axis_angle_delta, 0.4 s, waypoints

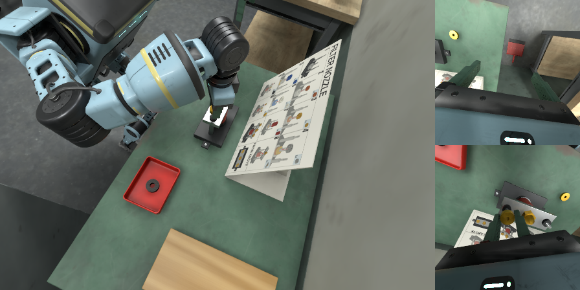R 566 -182 161, 0 1 -100, -60 80 1, 29. L 487 221 196, 0 0 -100, 0 100 0, 110. Base. Camera 674 -513 650, -10 43 -90, 90 43 10

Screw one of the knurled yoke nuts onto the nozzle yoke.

right position: 0.0 -0.1 -0.4; rotation: 0.46 -0.23 -0.86 0.2; gripper: 2.1
left position: 0.0 0.0 0.1
base: 0.0 0.0 0.0
